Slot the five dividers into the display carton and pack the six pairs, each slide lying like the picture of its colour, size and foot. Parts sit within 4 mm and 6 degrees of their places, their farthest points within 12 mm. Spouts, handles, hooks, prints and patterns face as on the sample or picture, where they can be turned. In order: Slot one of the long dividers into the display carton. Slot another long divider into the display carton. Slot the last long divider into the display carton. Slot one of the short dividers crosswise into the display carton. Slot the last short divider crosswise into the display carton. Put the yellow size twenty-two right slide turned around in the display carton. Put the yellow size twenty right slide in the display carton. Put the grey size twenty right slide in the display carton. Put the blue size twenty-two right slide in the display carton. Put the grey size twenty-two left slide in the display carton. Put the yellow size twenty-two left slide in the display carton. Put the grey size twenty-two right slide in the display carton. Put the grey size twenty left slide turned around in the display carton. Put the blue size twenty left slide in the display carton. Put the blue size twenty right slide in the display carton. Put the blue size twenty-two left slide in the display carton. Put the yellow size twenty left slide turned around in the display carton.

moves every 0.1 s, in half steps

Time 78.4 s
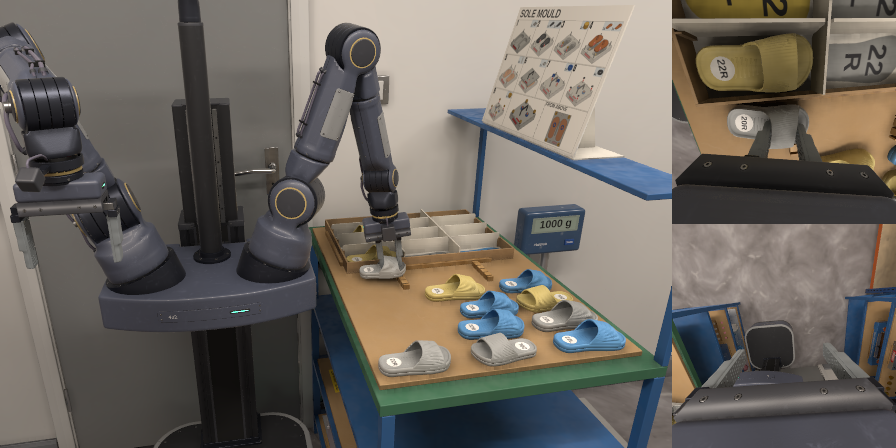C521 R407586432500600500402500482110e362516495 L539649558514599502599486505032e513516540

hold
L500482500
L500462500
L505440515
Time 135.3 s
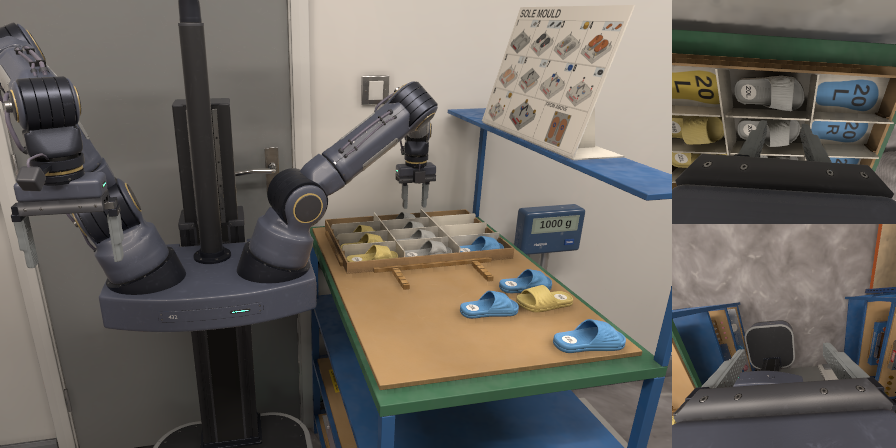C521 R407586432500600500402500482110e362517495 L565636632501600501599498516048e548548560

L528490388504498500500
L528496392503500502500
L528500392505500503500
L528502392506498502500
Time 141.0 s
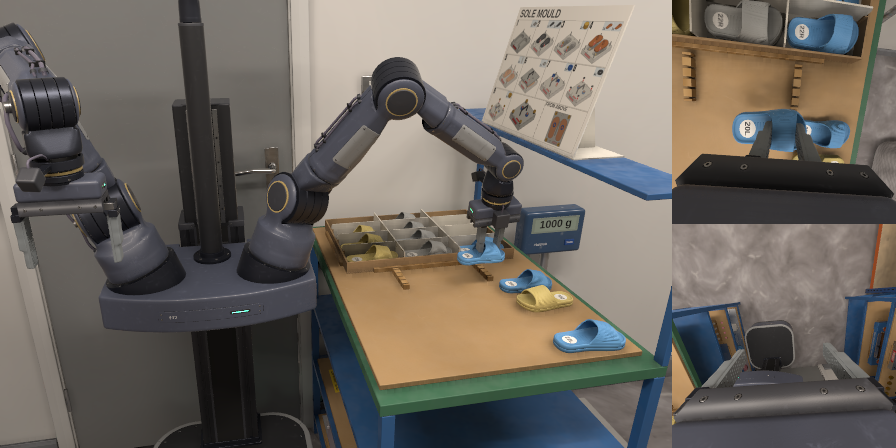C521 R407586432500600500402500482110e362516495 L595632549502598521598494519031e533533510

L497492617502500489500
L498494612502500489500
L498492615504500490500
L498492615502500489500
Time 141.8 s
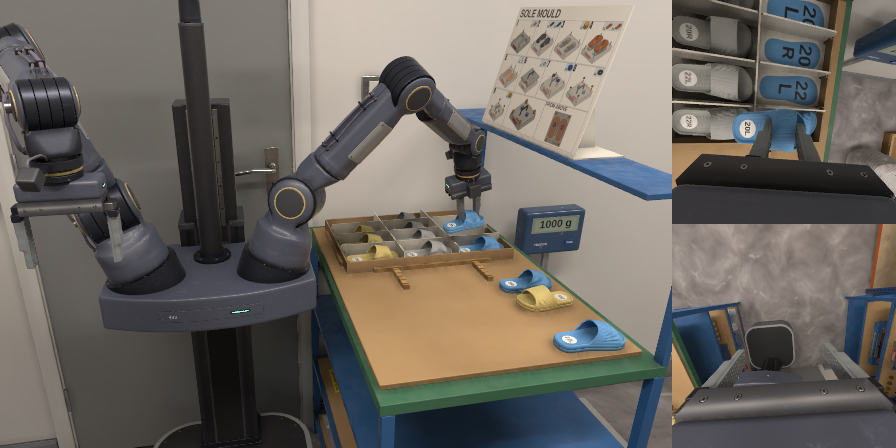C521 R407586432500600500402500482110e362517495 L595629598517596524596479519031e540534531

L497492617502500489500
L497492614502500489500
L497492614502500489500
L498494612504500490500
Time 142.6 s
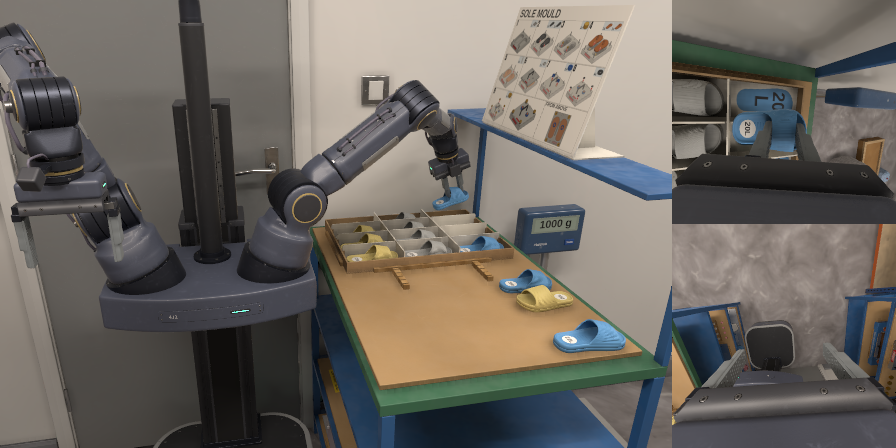C521 R407586432500600500402500482110e362517495 L595628645528592526593467518031e549549560

L503508563
L504510535
L505508515
hold
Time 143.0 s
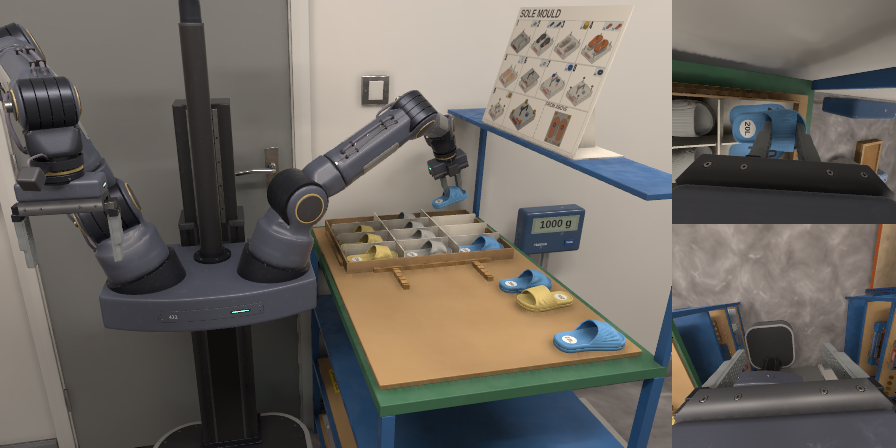C521 R407586432500600500402500482110e362517495 L597631652528592526592466518031e549555568

hold
hold
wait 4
L497498498
hold
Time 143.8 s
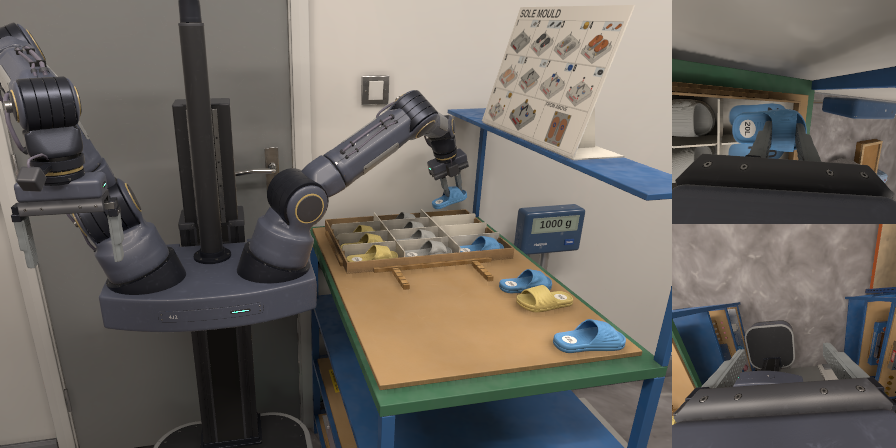C521 R407586432500600500402500482110e362517495 L596631652528592526592466518031e549555568

L498498499
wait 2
L500510500500502500500
L503524502502506501500
L503538502501506510500
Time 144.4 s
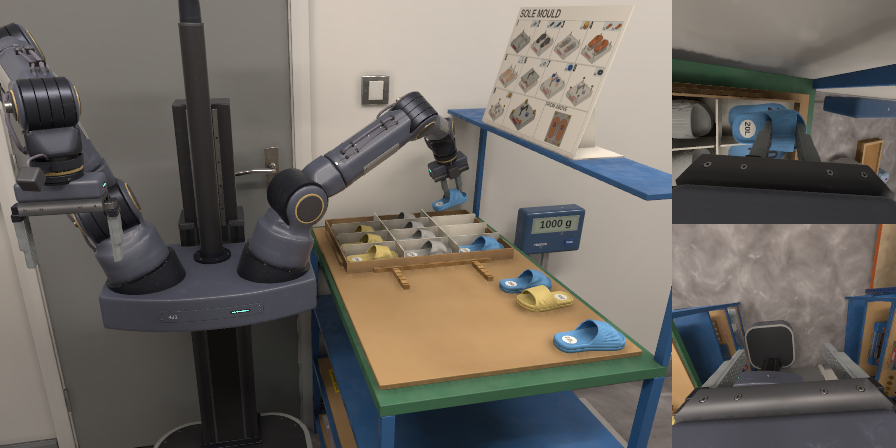C521 R407586432500600500402500482110e362517495 L597633652529592526593467516031e550557568

L503544502498502518500
L503548502495500523500
L502546501495500523500
L502542501496500526500
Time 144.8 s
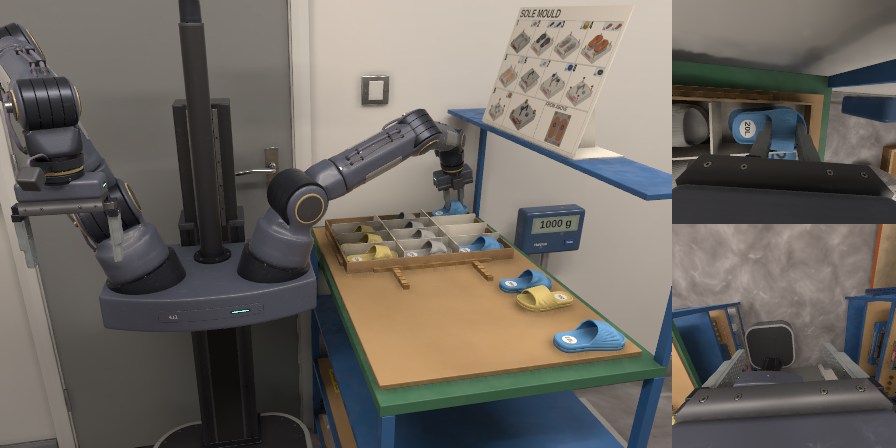C521 R407586432500600500402500482110e362517495 L598643652514596523597482516031e553568572

L502536501496500526500
L500528500497500519500
L498518499499500513517
L498506499498500506500
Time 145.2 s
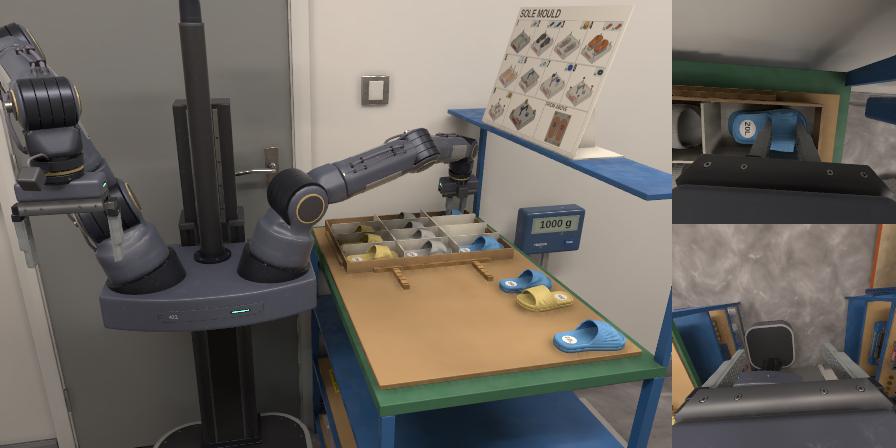C521 R407586432500600500402500482110e362517495 L599650652500598521599497516031e554579577

hold
hold
hold
hold
L500490500502500494500
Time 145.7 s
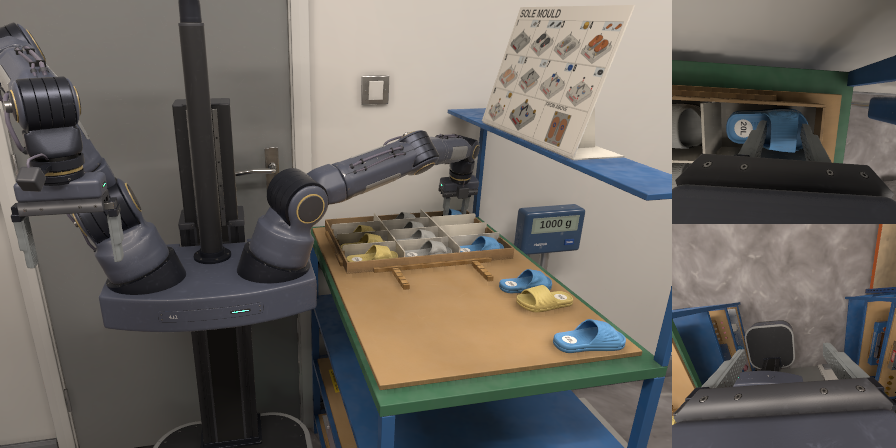C521 R407586432500600500402500482110e362517495 L599650652499598521599498516048e554580578

L500482500502500485500
L498472499505500477500
L499462497505500473500
L502450489506500468500e494428461
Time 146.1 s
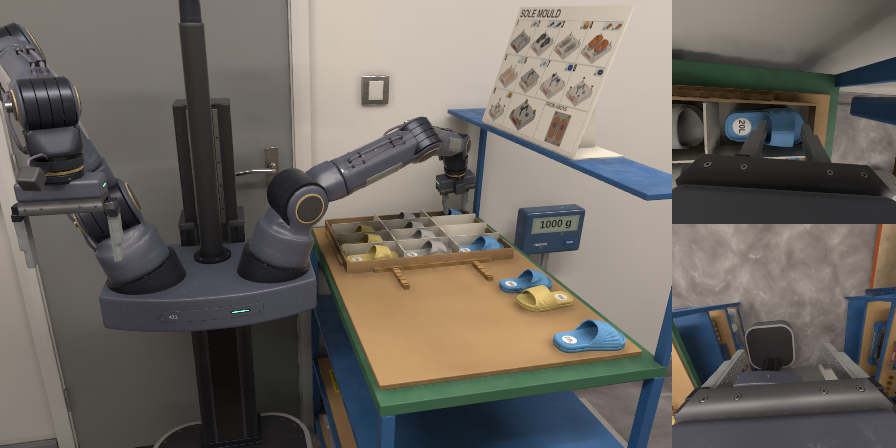C521 R407586432500600500402500482110e362516495 L599646652511597523598485516048e554569572

L503444476505500470503e490426456
L510450447504500479500e490426444
L516464418500500488500
L521480400498502496500
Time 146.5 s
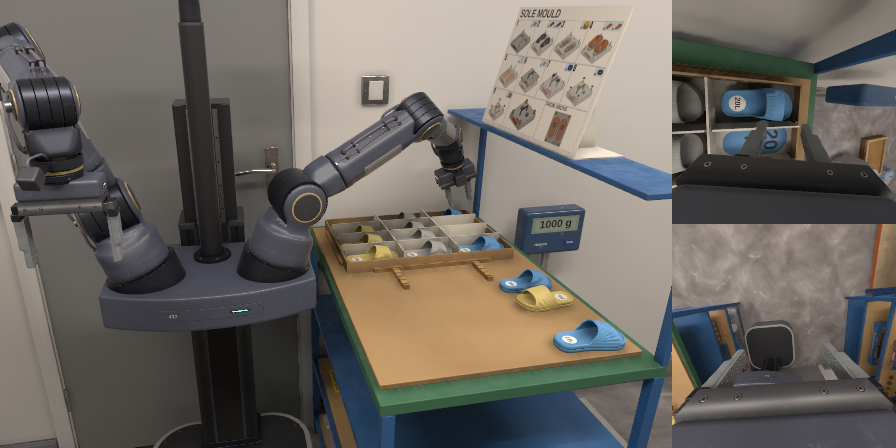C521 R407586432500600500402500482110e362516495 L601635642529592526593467515051e552554561

L521486395496502500500
L521492395493502500500
L522496393494502498500
L523498396494502498500
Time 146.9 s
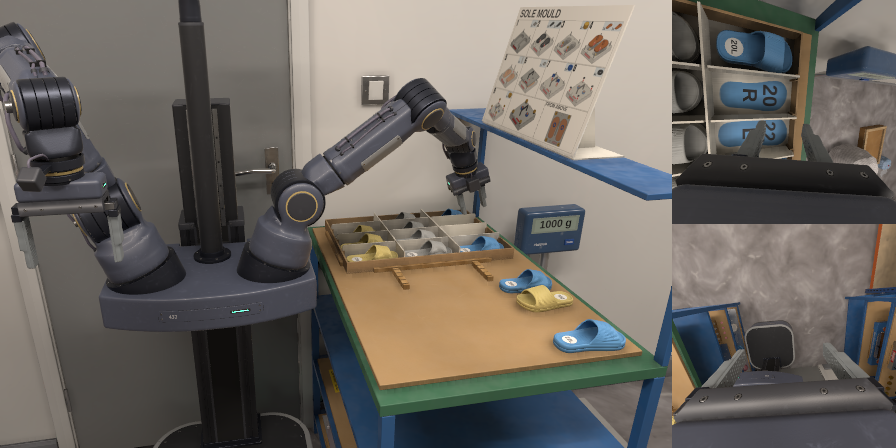C521 R407586432500600500402500482110e362516495 L606634620530593522593466515051e550546547

L525500390491502499500
L524500395491502499500
L524500392492504497500
L522498393494504498500
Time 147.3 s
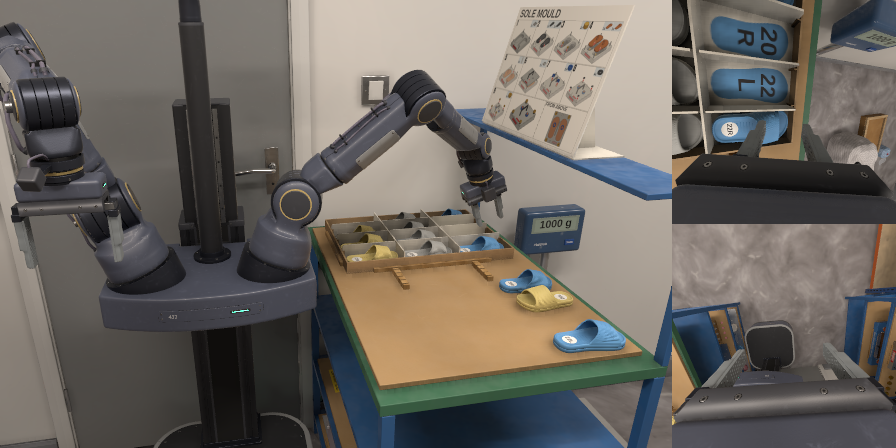C521 R407586432500600500402500482110e362516495 L612634596532593516593466515051e547540537

L522498393494504498500
L524500392492502497500
L523500396491502499500
L524500395493504500500
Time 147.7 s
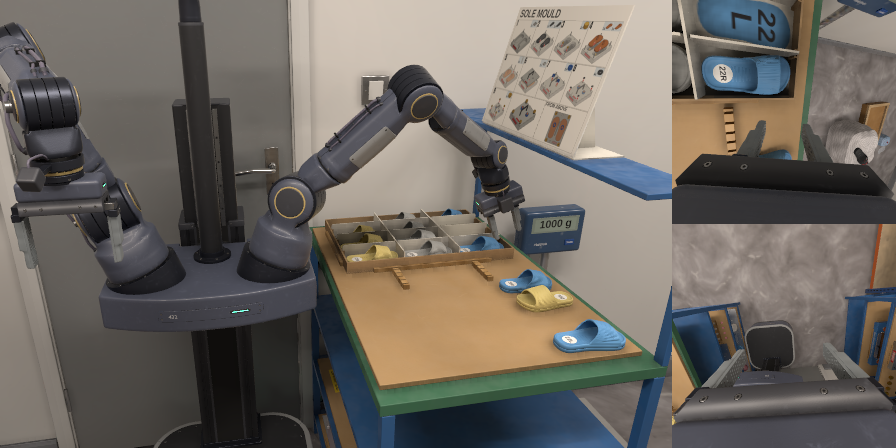C521 R407586432500600500402500482110e362516495 L617634573533594511593466515051e544538528

L524502395496504500500
L526506396497502498500
L526508403497500498500
L522510424496500500500
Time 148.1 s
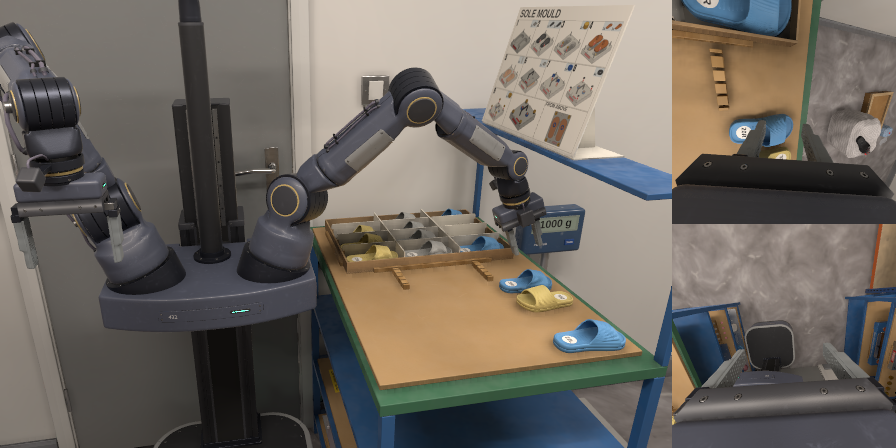C521 R407586432500600500402500482110e362516495 L623636551534594508593466514051e543539519

L516512449
L511510476
L507508493
hold
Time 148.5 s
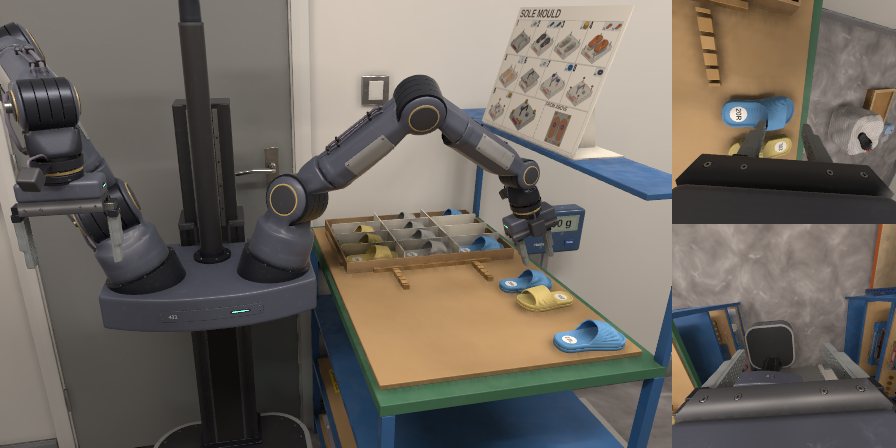C521 R407586432500600500402500482110e362516495 L626638544533594507593466515051e545541516

hold
hold
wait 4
L498498503
hold
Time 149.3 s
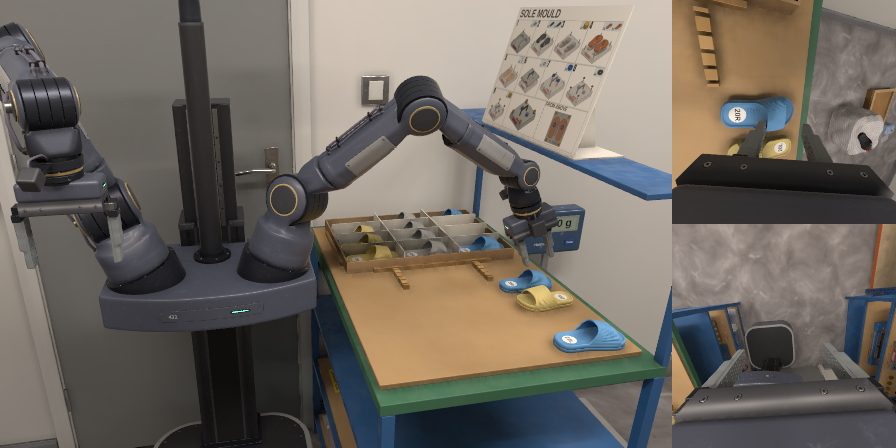C521 R407586432500600500402500482110e362516495 L626639544533594507593466515051e545541516

hold
L496498502
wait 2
L499510502500502504500
L500524500499502509500
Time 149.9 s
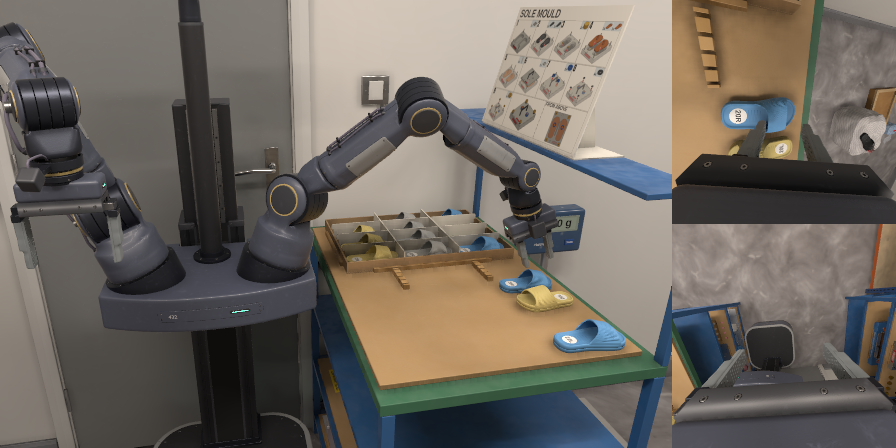C521 R407586432500600500402500482110e362516495 L626640544531595506594468514051e546542516

L500538500497502519500
L497542501493500529500
L496538502491500532500
L496530502493500533500
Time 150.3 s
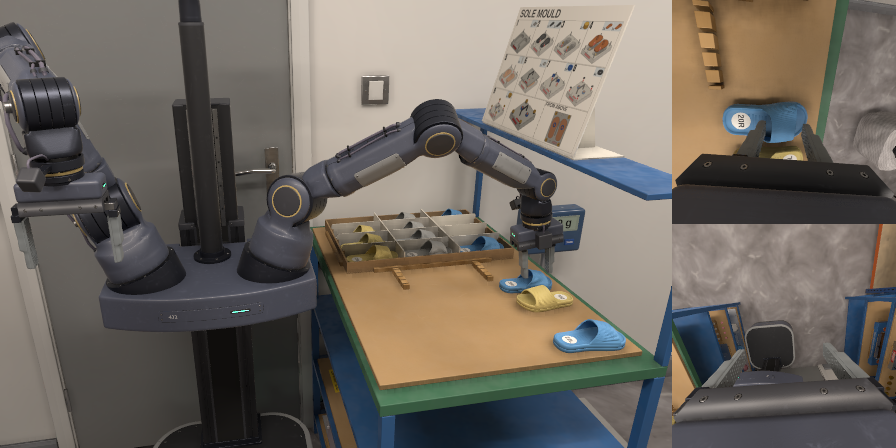C521 R407586432500600500402500482110e362516495 L626649544511599502598489515051e554553517

L496520502496500526500
L494512501497500517479
L496506502
hold
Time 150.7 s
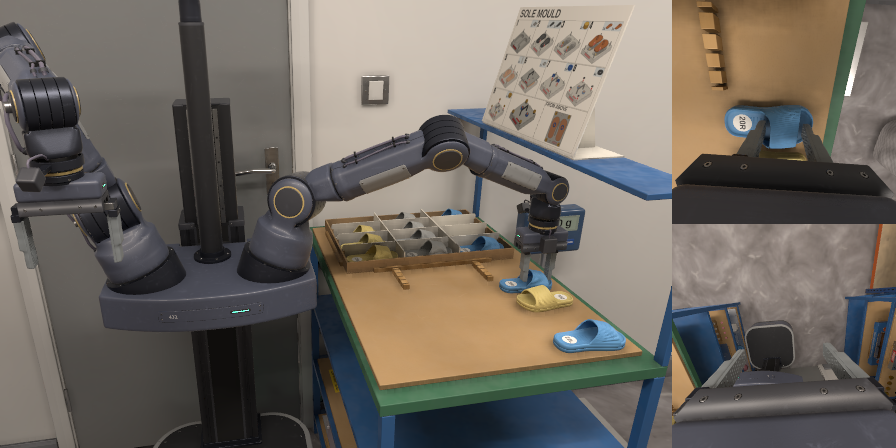C521 R407586432500600500402500482110e362516495 L626652544500600500599500515047e559561520

hold
hold
hold
hold
hold
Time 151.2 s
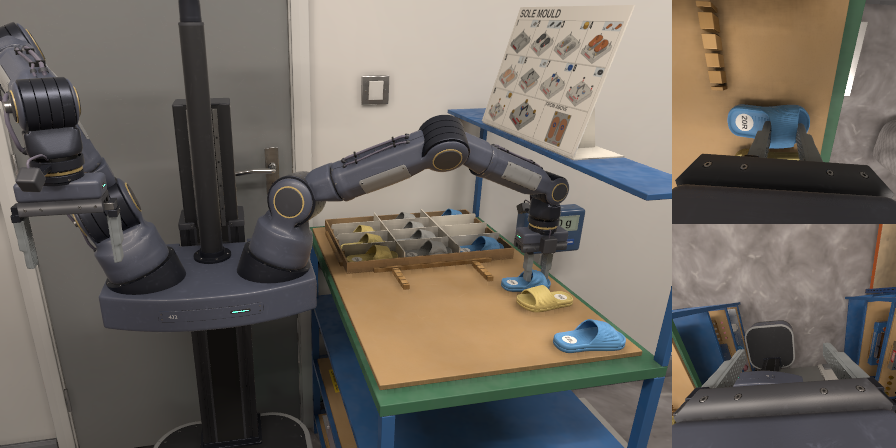C521 R407586432500600500402500482110e362516495 L626652544500600500599500515033e559561520

hold
L497490501502500494496
L496478500501500487508
L494462501503500476500
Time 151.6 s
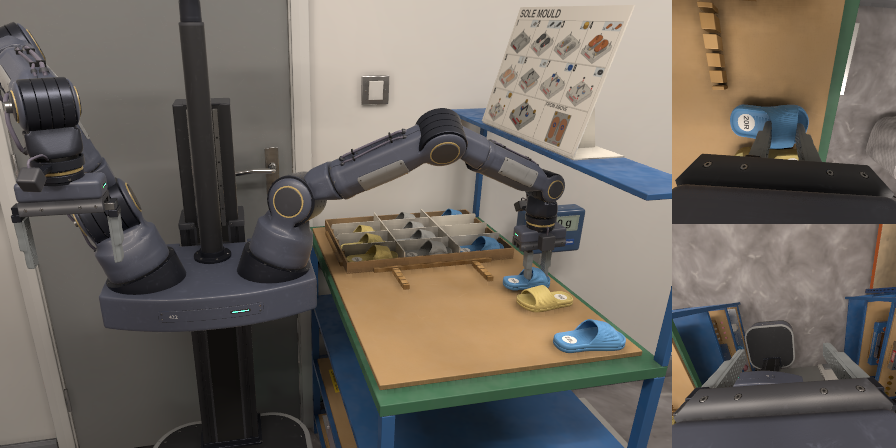C521 R407586432500600500402500482110e362516495 L626649544507600501599493515031e557557519

L493450500506500468500
L491438499507500467500
L489430502508500465500
L488430516508500465508
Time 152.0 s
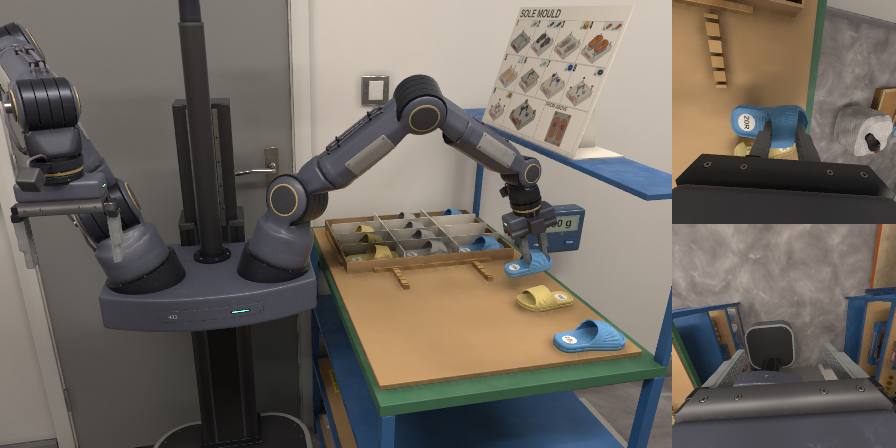C521 R407586432500600500402500482110e362516495 L625638544529595506595470514031e545541516

L484436533507500467500
L475444558503500476500
L468456581501500487500
L467470597499498497500
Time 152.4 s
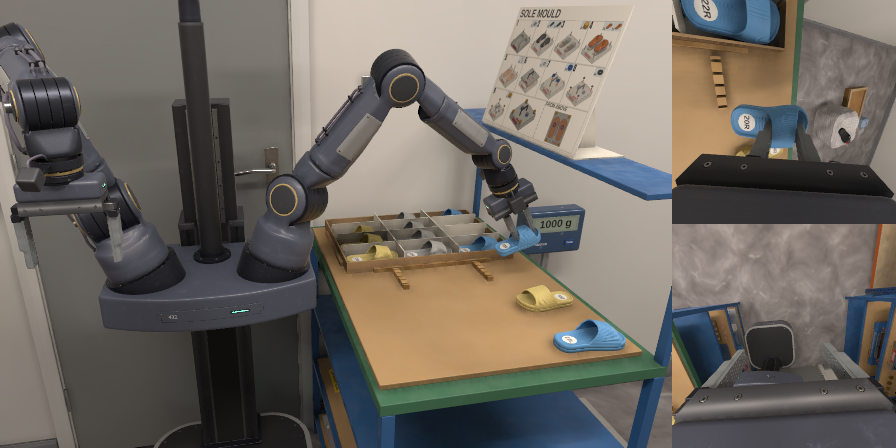C521 R407586432500600500402500482110e362516495 L619626558546588509588453513031e535529524

L464480605
L465490608498498503500
L465498608
L465500611498498503500
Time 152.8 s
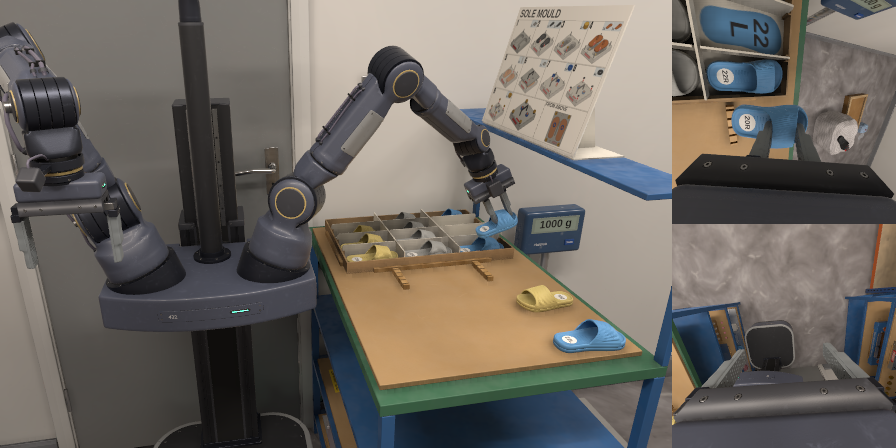C521 R407586432500600500402500482110e362516495 L612624580544589508588455514030e535528534

L467500609
L467500609501498503500
L467502609501498503500
L467502612498498503500
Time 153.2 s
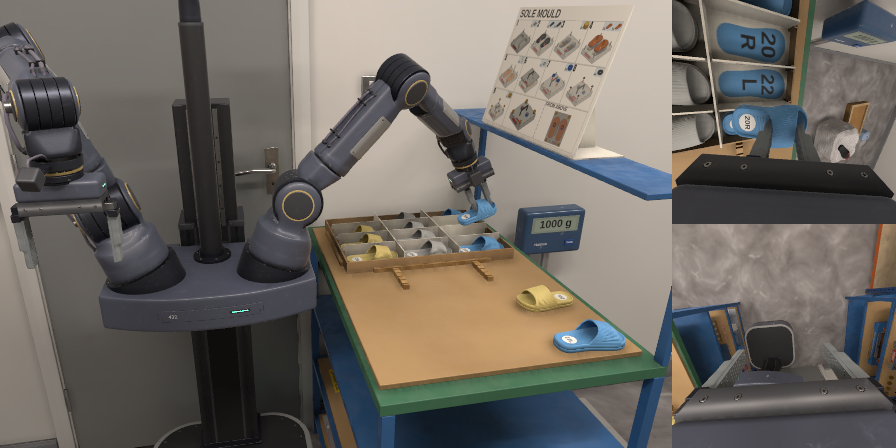C521 R407586432500600500402500482110e362516495 L605625604542591508589457516030e540533542

L469504608498498503500
L470506607
L472510603500498500500
L481514585500498500500
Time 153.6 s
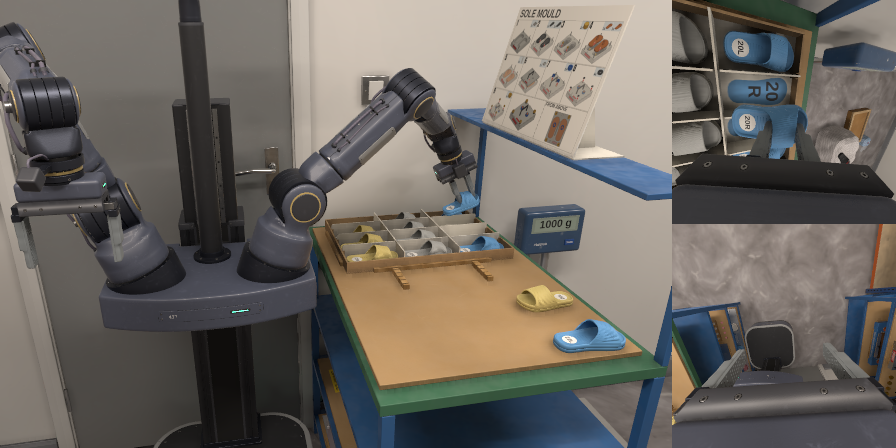C521 R407586432500600500402500482110e362516495 L600627626540591508590459517030e545542555

L492516557
L499514532
L501508513
L502502501
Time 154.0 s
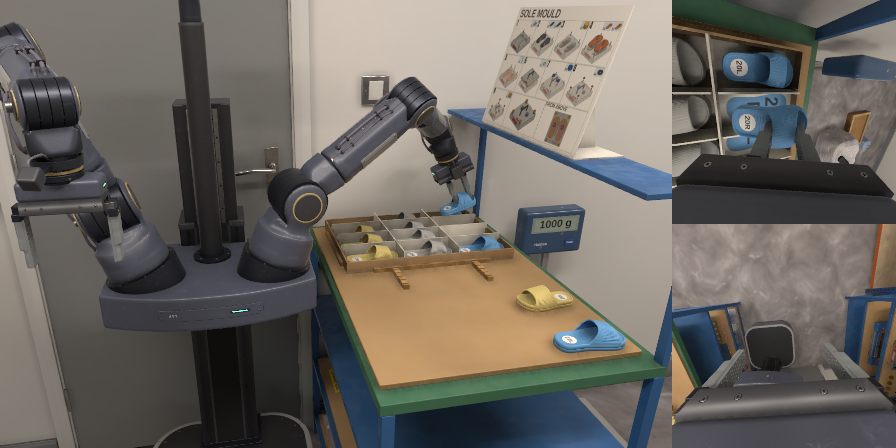C521 R407586432500600500402500482110e362516495 L600630632540591508590459517030e547547561

hold
hold
L497498501
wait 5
L498498499
hold
L498498499
hold
hold
L500508500499496497500e507508497
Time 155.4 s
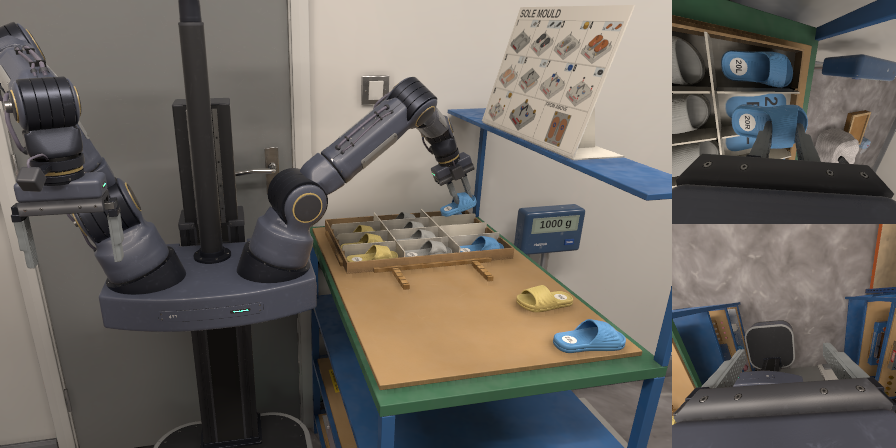C521 R407586432500600500402500482110e362516495 L600630632540591508590459517030e547547560

L502520501497492498500
L504538500495494508500
L506550502494498520500
L506556502495500527500
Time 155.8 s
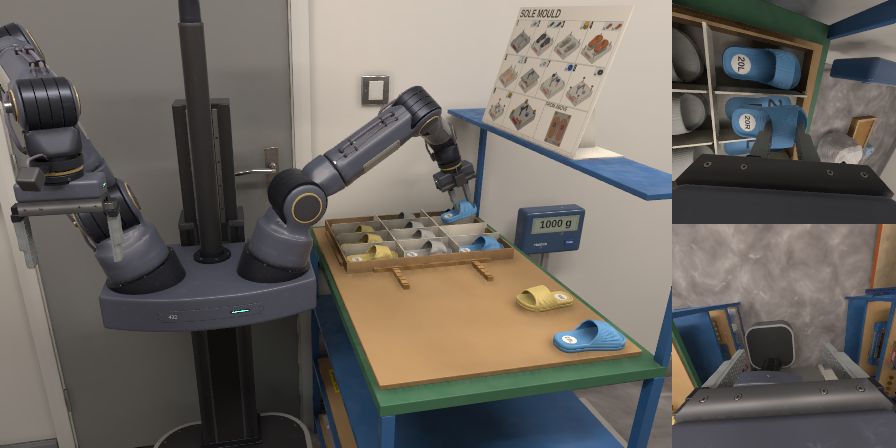C521 R407586432500600500402500482110e362516495 L601637632534594506591465522030e551554562

L504552500494500532500
L503548499494500532500
L502540501495500530500
L500530500497500524500
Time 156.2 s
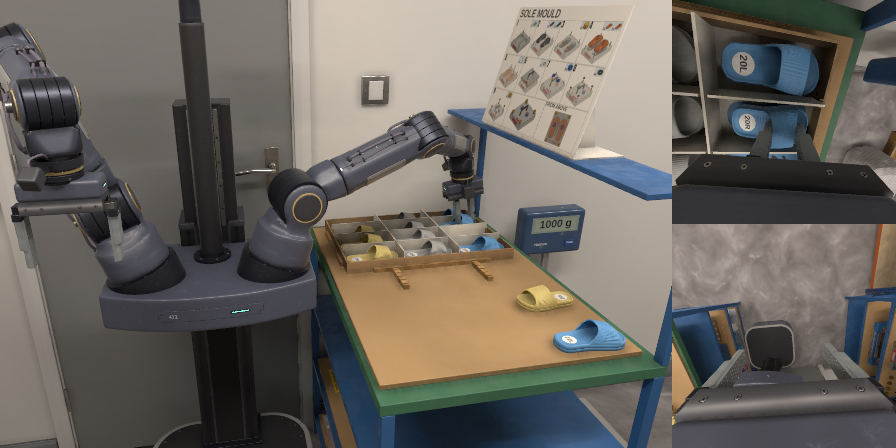C521 R407586432500600500402500482110e362516495 L602648632511599502597488523030e556568566

L500520500497500517518
hold
hold
hold
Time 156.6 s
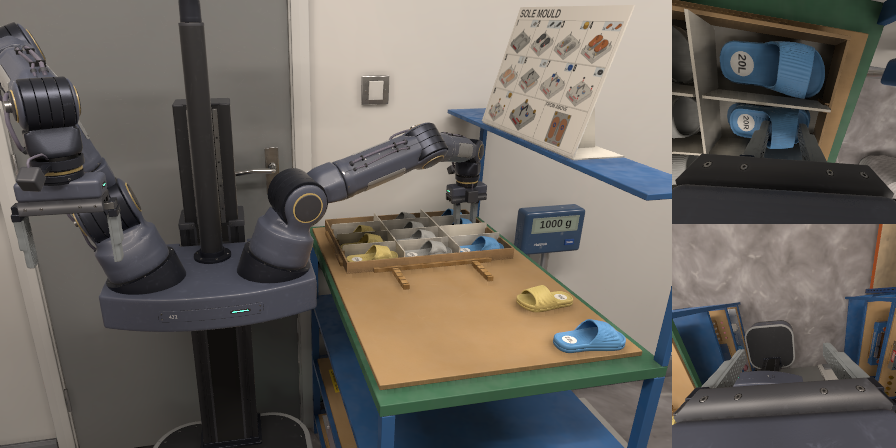C521 R407586432500600500402500482110e362516495 L602651632504600501597496523047e557574569

hold
hold
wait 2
L500490500502500494500
L499482502502500485500
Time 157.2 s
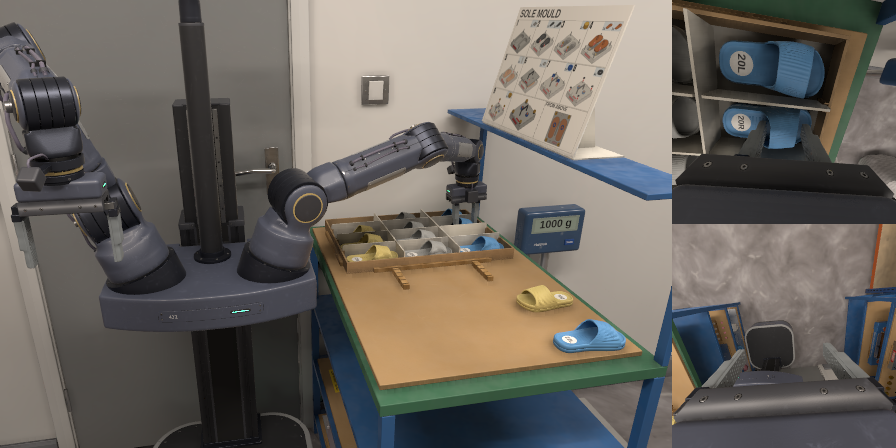C521 R407586432500600500402500482110e362516495 L603650632505600501597495523048e557573568

L497468501505500477500
L497456498507500471500
L502446485507500467500
L508444469506500468506
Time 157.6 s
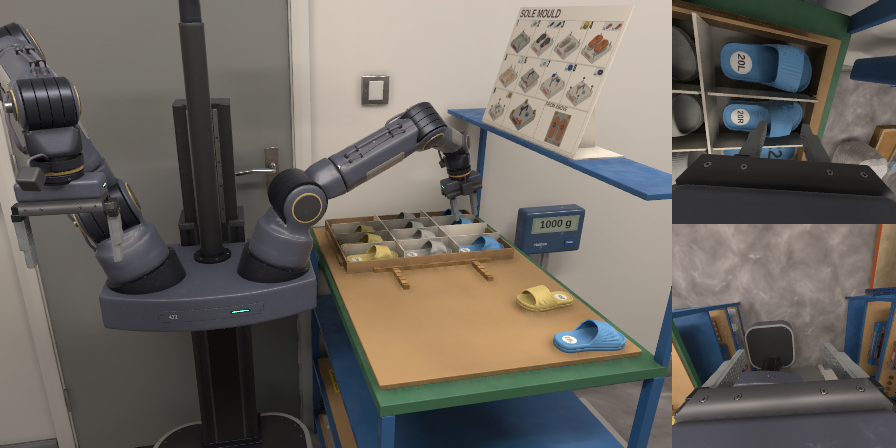C521 R407586432500600500402500482110e362516495 L603642631525597505594474522048e554559562

L512452439503500481500
L516466411500502493500
L521478392497502498500
L522486391497502498500
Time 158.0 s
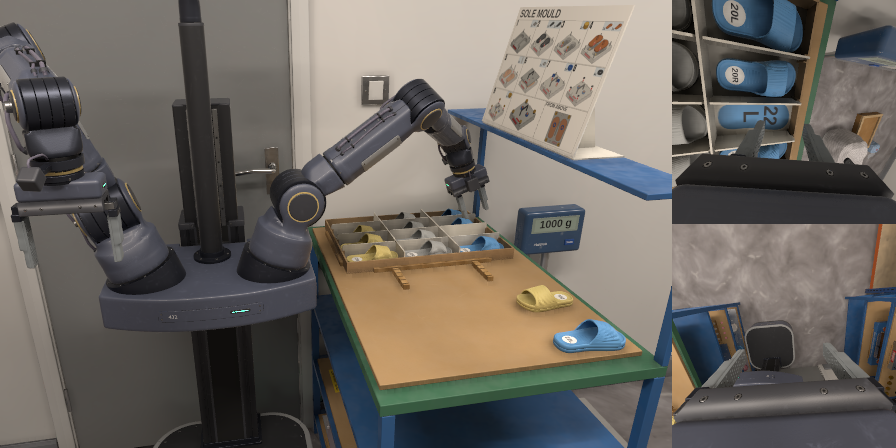C521 R407586432500600500402500482110e362516495 L607635614534594505591465521054e550546550

L522492391
L523496389496502500500
L523498389496504500500
L523498389497504498500
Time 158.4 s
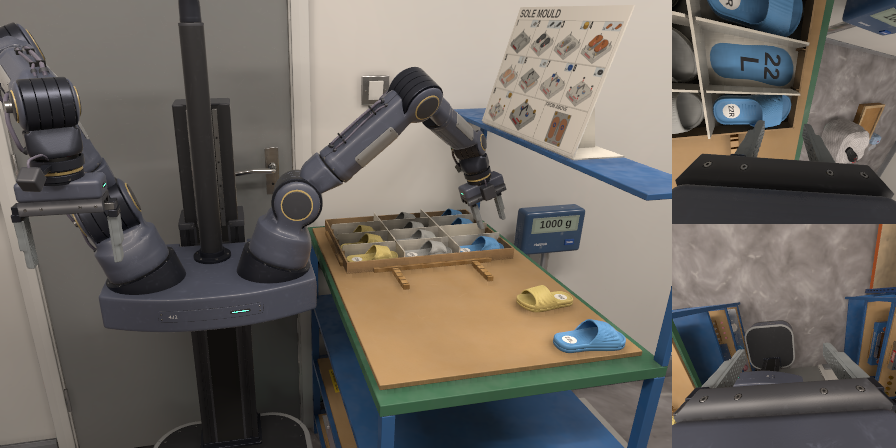C521 R407586432500600500402500482110e362516495 L612634591535594503591465521054e546539539

L524498387495504497500
L525498390494504498500
L524498392494504498500e490492456
L523498389494504498500
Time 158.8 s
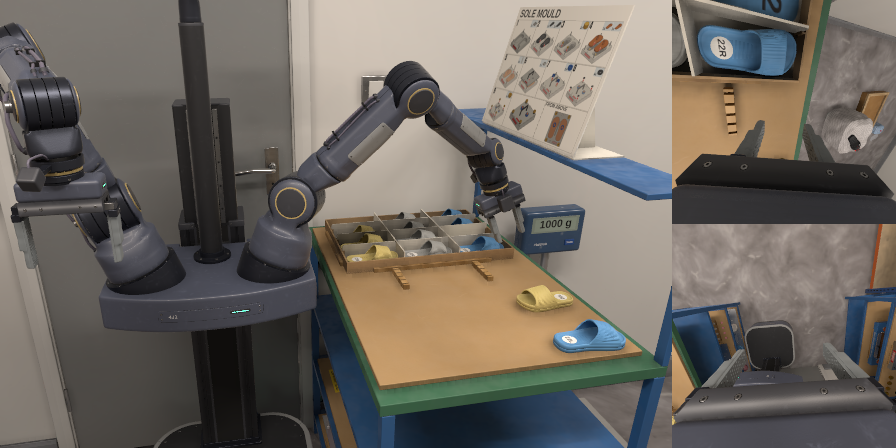C521 R407586432500600500402500482110e362516495 L617634567537593499591464519054e543536530

L522498386494504498500
L523498389497504498500
L524498392497504498500
L524498392495504497500
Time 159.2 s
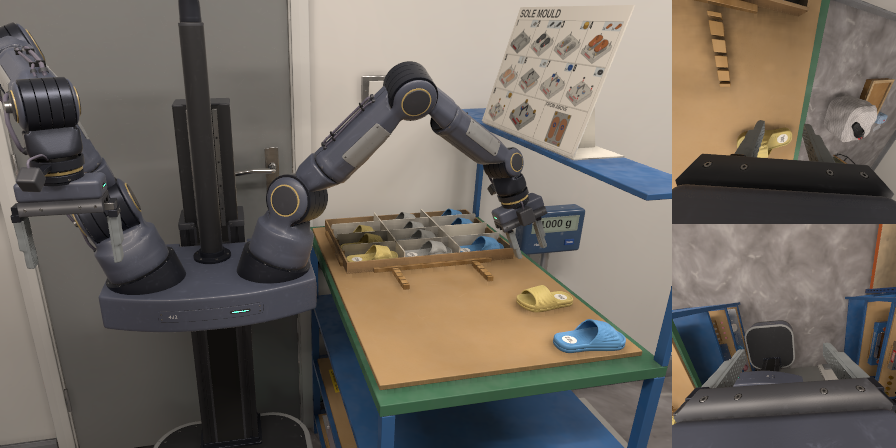C521 R407586432500600500402500482110e362516495 L623634543538593495592464518054e541535521

L523498389494504498500
L522498393496504500500
L524496392495504497500
L522498393
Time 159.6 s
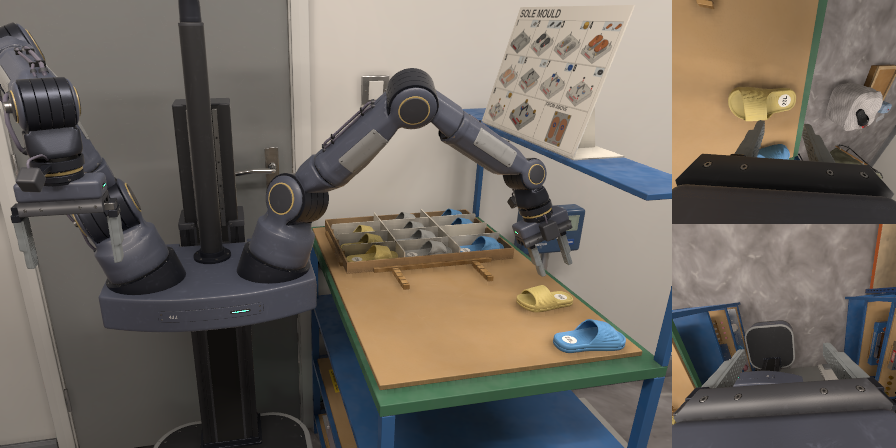C521 R407586432500600500402500482110e362516495 L628634519538592491592463517054e540538512

L522498391497502498500
L525500390496504500500
L525502393
L524506402497502498500
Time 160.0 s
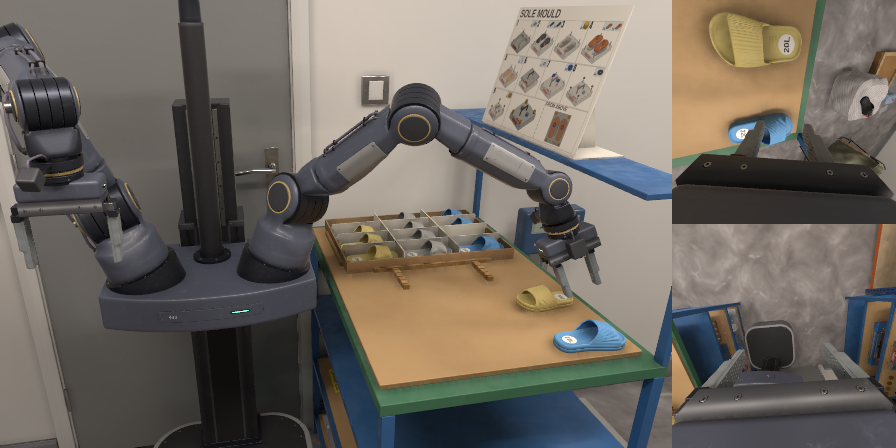C521 R407586432500600500402500482110e362516495 L634634496538592488592463516054e541544501

L523510420
L518512445
L514510471
L508506491
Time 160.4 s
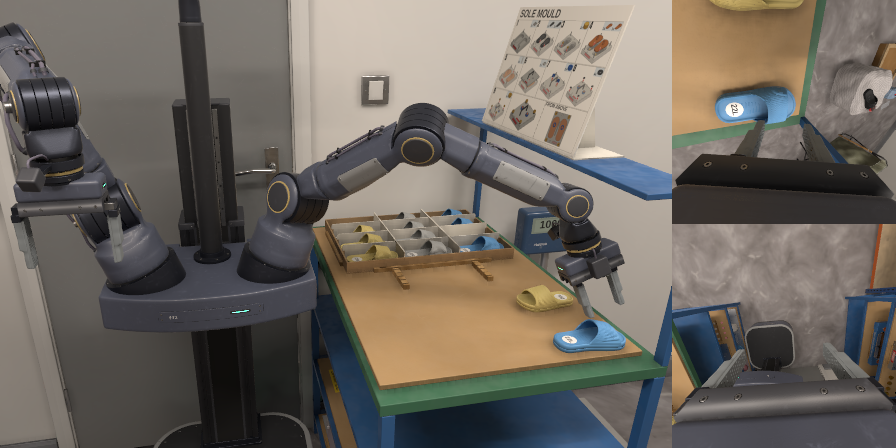C521 R407586432500600500402500482110e362516495 L638637483539591487592463515054e543552495

L502502501
L499500502
hold
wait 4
L498496503
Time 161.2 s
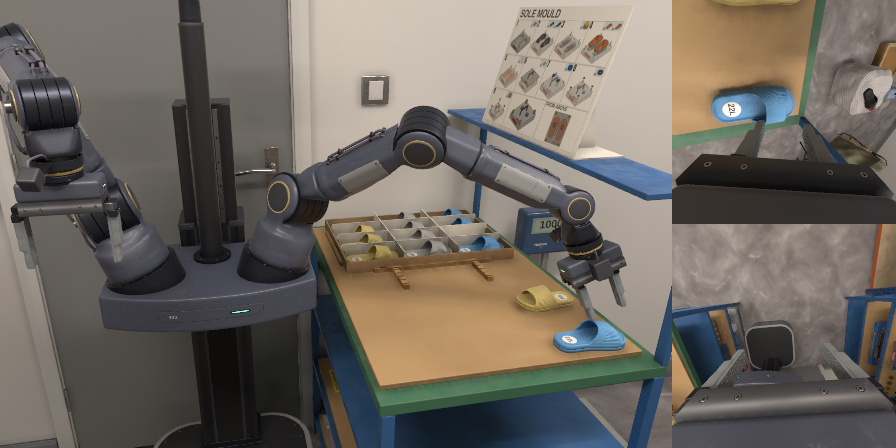C521 R407586432500600500402500482110e362516495 L639638483539591487591463516054e544553495

hold
hold
hold
L498508503499500502500
L500520504498500506500
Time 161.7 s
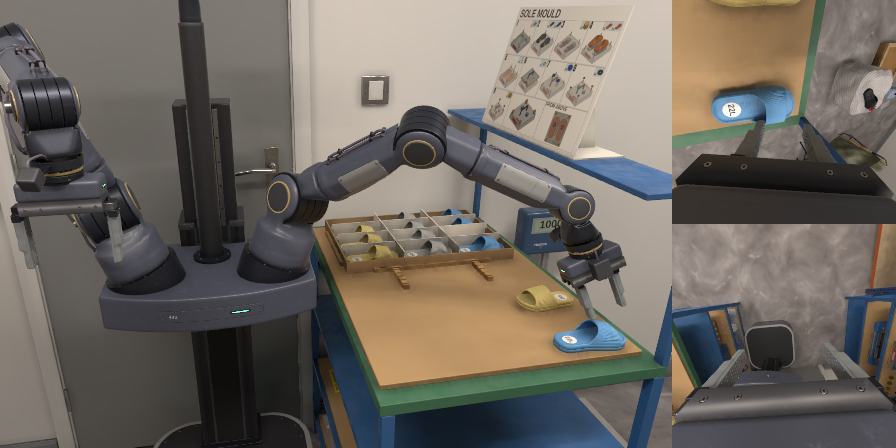C521 R407586432500600500402500482110e362516495 L639638483539591486592463516054e544553495

L501530503498500515500
L497532501495500523500
L496532502493500529500
L496530502492500531500
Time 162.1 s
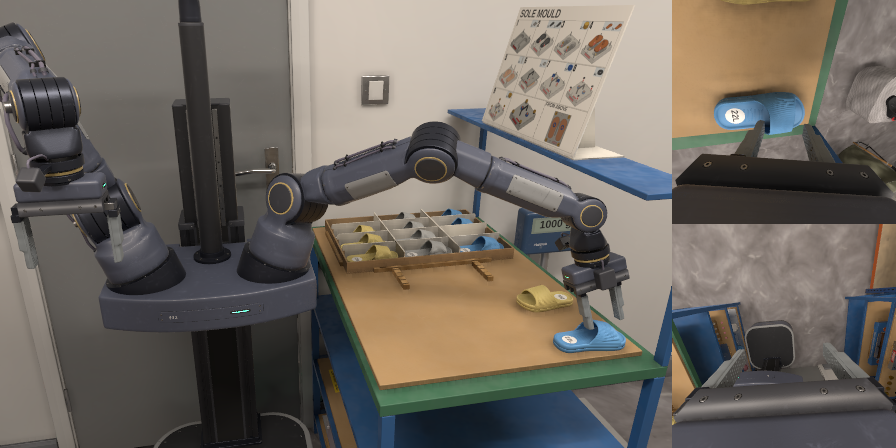C521 R407586432500600500402500482110e362516495 L639645483524596484596478517054e551562498

L497524501493500529500
L497518501494500525500
L497512501495500518500
L496508502497500512479
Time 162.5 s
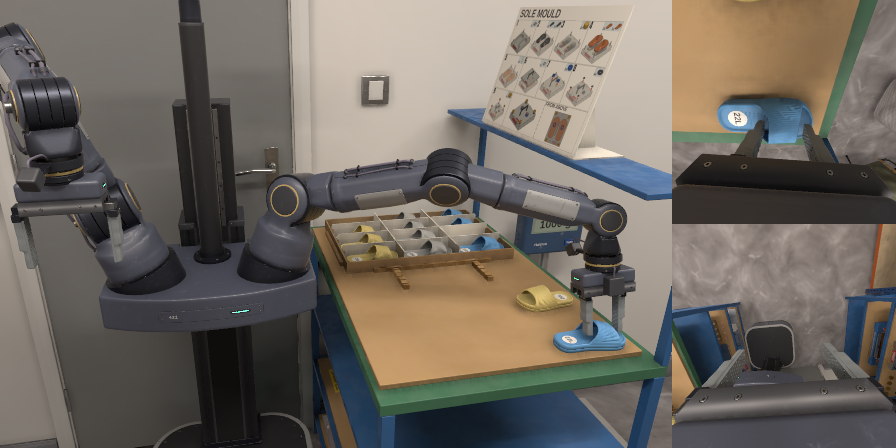C521 R407586432500600500402500482110e362516495 L639650483506598480598497517054e559575504

L497504501498500506500
hold
L497498501
hold
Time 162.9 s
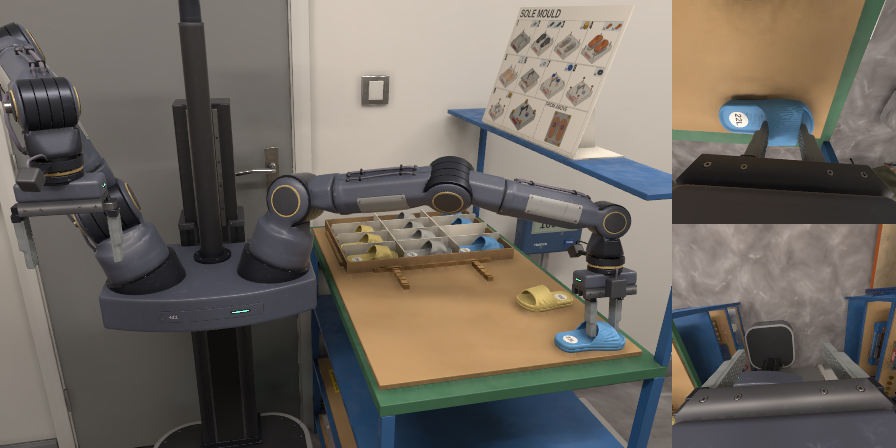C521 R407586432500600500402500482110e362516495 L639651483503598479599500517038e560579506

hold
hold
hold
hold
L497488501502500494500
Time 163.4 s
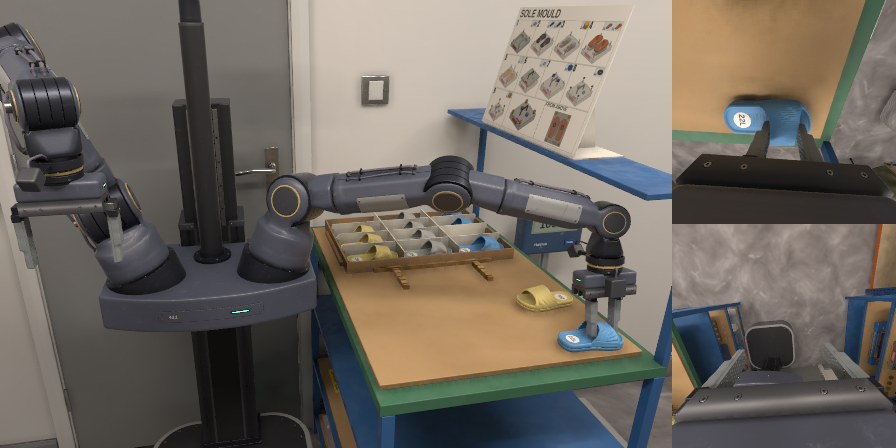C521 R407586432500600500402500482110e362516495 L639651483504598479599500517035e560578505

L496476500502500485500
L494460498504500474500
L490452501506500468500
L490444501508500465500
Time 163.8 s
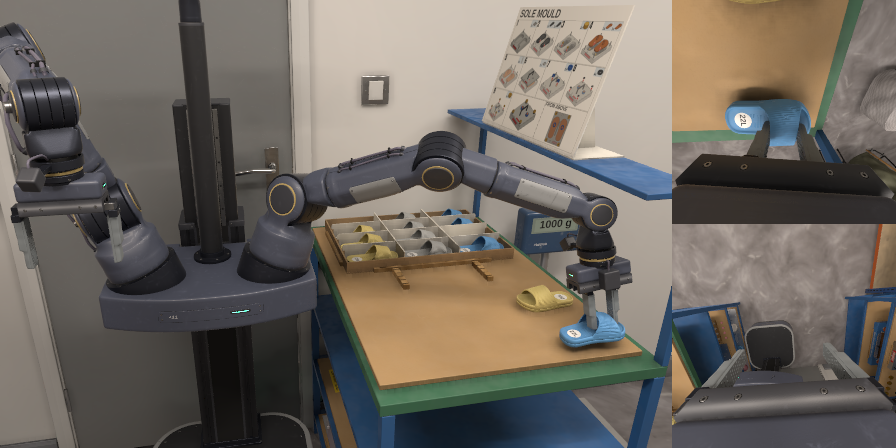C521 R407586432500600500402500482110e362516495 L638644483520596482597483517035e552562499

L489442502508500465500
L487434506507500462500
L484428511507500462500e433426486
L482430524507500462500
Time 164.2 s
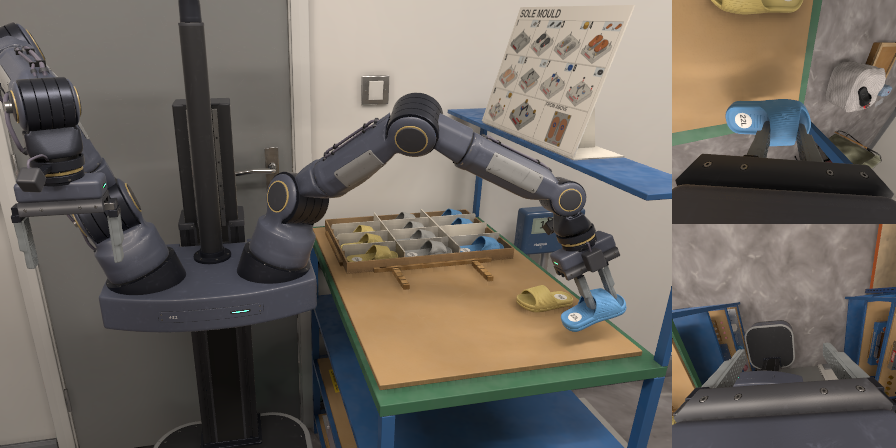C521 R407586432500600500402500482110e362516495 L635631484545588487589457515034e538545496

L480444539506500468500
L473454568505500482500
L466462592502500494497
L466474606500498500496
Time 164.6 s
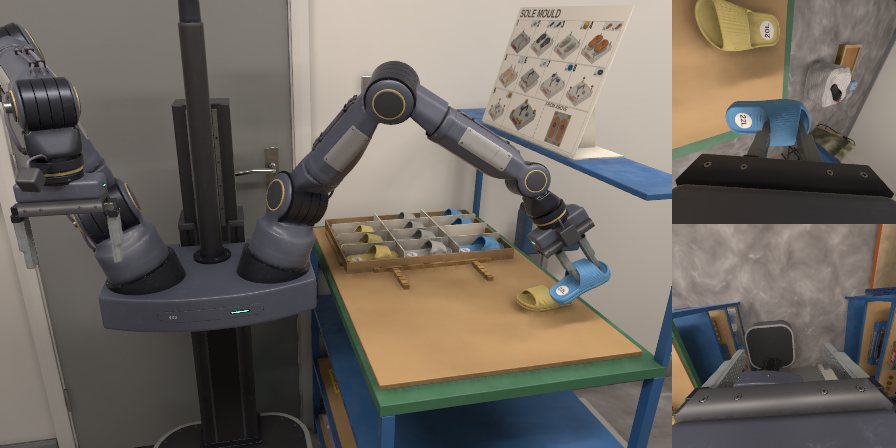C521 R407586432500600500402500482110e362516495 L630621497558581490581443513034e529532504

L465486611499498502508
L465494611500500504500
L466496613
L469500613500500504500
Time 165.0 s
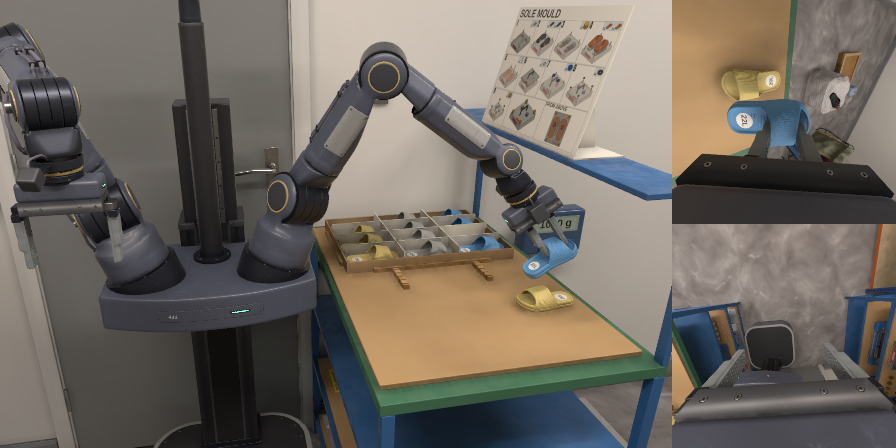C521 R407586432500600500402500482110e362516495 L623619520557582490582445514033e527525521

L469500613498498503500
L469500616498498503508
L468500615
L467502612500500504500
